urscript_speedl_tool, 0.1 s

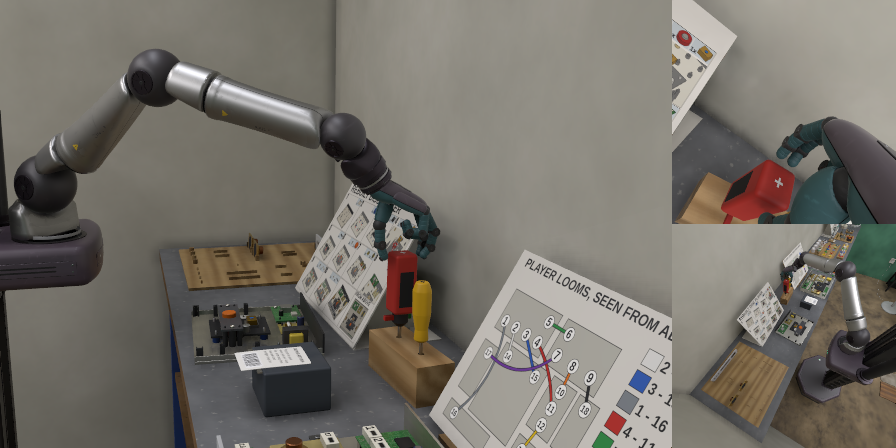R 120 320 1270, 2 100 1, 95 -2 30, 56, tips 15 11 124, 23 83 126, 6 82 126, -10 40 66, -21 39 60. Base. Camera 1368, 0 21 98, 100 -1 0

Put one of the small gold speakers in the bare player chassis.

speedl(in_tool([-0.008, 0.008, -0.046, 0.00, 0.00, 0.00]), a=5)
rq_move(106)
set_thumb([0.000, 0.000, 0.000])
set_index([0.000, 0.000, 0.000])
set_middle([0.000, 0.000, 0.000])
set_ring([0.000, 0.000, 0.000])
set_little([0.000, 0.000, 0.000])
set_base([0.000, 0.000, 0.00])
